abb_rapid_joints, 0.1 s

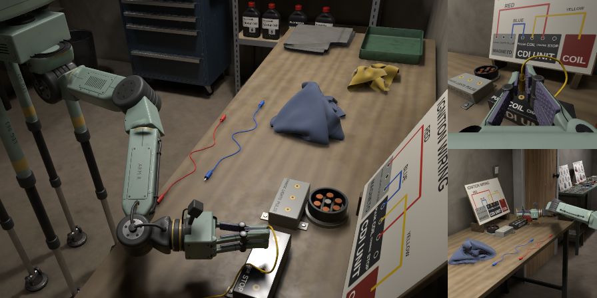R joints 9 99 120 64 154 89 -113, 967 -279 101, 91 42 -5, 42 -91 1, 11. Torso joints 579. Base. Camera 1152 -807 712, -35 73 -58, 92 40 -5
MoveAbsJ [8.9,99.2,120.1,63.8,154.0,89.2,-112.5], vmax, fine, tool0;
g_MoveTo 11.3;
Set_torso [578.6];
Set_base [0.0,0.0,0.0];

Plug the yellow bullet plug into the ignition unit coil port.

MoveAbsJ [9.1,98.1,120.6,61.9,154.7,88.2,-113.2], vmax, fine, tool0;
g_MoveTo 0.1;
